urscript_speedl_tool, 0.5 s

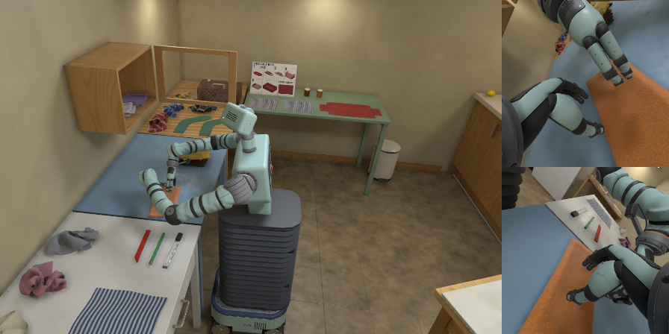R -374 1154 1577, -1 100 -5, -17 -5 -98, 54, tips 13 6 105, 18 72 105, 3 73 105. L -459 1160 1535, -1 100 5, 17 5 -98, 54, tips 13 -6 105, 18 -73 105, 3 -72 105. Base. Camera 1227, 3 54 84, 100 -5 0

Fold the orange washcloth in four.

speedl(in_tool([0.001, 0.029, 0.080, 0.03, 0.02, -0.30]), a=5) # right
rq_move(82) # right
set_thumb([0.000, 0.000, 0.000]) # right
set_index([0.000, 0.000, 0.000]) # right
set_middle([0.000, 0.000, 0.000]) # right
speedl(in_tool([0.005, -0.024, 0.070, -0.02, 0.00, 0.23]), a=5) # left
rq_move(82) # left
set_thumb([0.000, 0.000, 0.000]) # left
set_index([0.000, 0.000, 0.000]) # left
set_middle([0.000, 0.000, 0.000]) # left
set_base([0.000, 0.000, 0.000])
